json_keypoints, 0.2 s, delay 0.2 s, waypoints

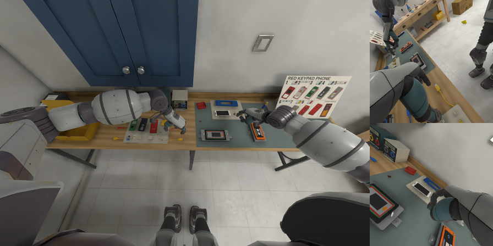R 561 -372 96, -1 0 -100, 98 18 -1, 0, tips 44 96 117, 40 136 149, 7 50 80. L 496 80 95, 2 21 -98, 9 97 21, 51, tips 21 -9 153, 21 -107 154, 9 -54 93. Base. Head 2 56. Camera 110 1 758, 56 2 -83, 3 -100 0
{"right": {"points": [562.1, -372.3, 215.9, 551.2, -373.8, 96.0, 570.9, -370.2, 95.8], "thumb": [44.2, 95.9, 116.9], "index": [39.9, 136.0, 149.4], "middle": [7.3, 49.7, 80.2]}, "left": {"points": [493.2, 54.0, 212.2, 499.2, 114.3, 102.7, 493.0, 44.9, 87.4], "thumb": [21.3, -8.9, 153.3], "index": [21.4, -106.9, 154.5], "middle": [8.8, -54.4, 93.1]}, "base": [0.0, 0.0, 0.000], "head": [0.034, 0.977]}

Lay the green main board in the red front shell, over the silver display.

{"right": {"points": [561.1, -370.8, 215.8, 550.8, -372.7, 95.8, 571.0, -369.0, 95.8], "thumb": [44.2, 95.8, 116.9], "index": [39.9, 135.9, 149.4], "middle": [7.3, 49.7, 80.1]}, "left": {"points": [507.4, 102.7, 208.2, 513.3, 162.8, 98.6, 507.6, 93.4, 83.4], "thumb": [22.1, -9.0, 153.5], "index": [21.4, -106.7, 154.5], "middle": [8.8, -54.5, 93.2]}, "base": [0.0, 0.4, 0.000], "head": [0.032, 0.977]}
